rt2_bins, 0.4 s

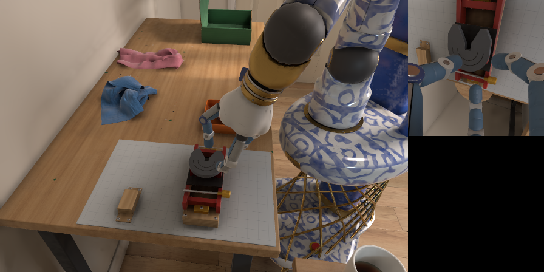R 483 79 117, 22 -27 -94, -44 83 -34, 42, tips 0 -27 147, 26 15 147, -26 15 147. Base. Camera 703 414 504, -36 -66 -66, -88 48 0

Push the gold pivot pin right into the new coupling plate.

0 121 143 128 83 97 149 209 128 131 127 125 126 127 132 127 127 128 128 128
